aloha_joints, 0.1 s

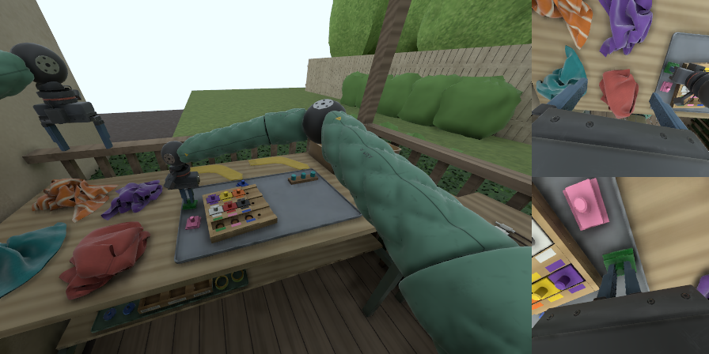R joints 102 5 -109 85 -76 74 76, 760 211 845, 0 0 -100, -1 100 0, 14. L joints 116 63 -98 99 104 -103 37, 739 451 1107, 0 0 -100, 0 -100 0, 110. Torso joints 530. Camera 147 -10 1314, 84 -14 -53, -16 -99 0
[2.026, 1.101, -1.714, 1.728, 1.812, -1.796, 0.640, 1.00, 1.785, 0.082, -1.894, 1.480, -1.325, 1.290, 1.323, 0.13, 0.530]

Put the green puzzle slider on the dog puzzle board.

[2.026, 1.100, -1.714, 1.729, 1.812, -1.796, 0.640, 1.00, 1.819, 0.114, -1.874, 1.516, -1.305, 1.317, 1.312, 0.00, 0.530]
